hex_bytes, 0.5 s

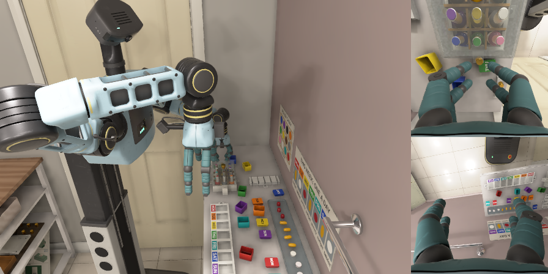R -28 375 546, 0 100 0, 15 0 99, 112, tips 19 -66 131, 19 66 131, -19 66 131, -19 -66 131. L 41 757 1217, 0 100 0, -100 0 1, 26, tips 19 21 131, 19 -21 131, -19 -21 131, -19 21 131. Base. Camera 831, -2 46 89, 100 5 0

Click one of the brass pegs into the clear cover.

8008008008008008000008008008008008008008008008008008008008157EF874800800800D878007D67FF80082E7F98008237F98007D87FE800800800
